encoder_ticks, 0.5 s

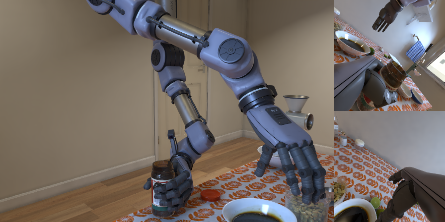R joints 47 -22 18 140 35 -141, 616 87 157, 0 0 -100, 100 0 0, 96, tips 15 -12 123, 26 105 124, 5 106 125, -16 106 122, -40 102 103. L joints 0 -4 46 116 -51 -60, 351 -25 71, 11 -97 -20, -99 -11 -2, 25, tips 15 -21 123, 22 -63 125, 5 -59 125, -13 -68 121, -34 -76 109. Torso joints 732. Base. Camera 930 -376 380, -82 54 -18, 55 83 -1
2582,1794,2250,3636,2450,442,96,15,-12,123,26,105,124,5,106,125,-16,106,122,-40,102,103,2043,2007,2567,3366,1464,1367,25,15,-21,123,22,-63,125,5,-59,125,-13,-68,121,-34,-76,109,732,0,0,2048

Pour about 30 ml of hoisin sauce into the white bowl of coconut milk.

2585,1794,2246,3636,2450,443,96,15,-12,123,26,105,124,5,106,125,-16,106,122,-40,102,103,2043,2007,2570,3361,1466,1371,10,17,-50,116,21,-44,119,5,-52,121,-13,-64,120,-34,-72,109,732,0,0,2048
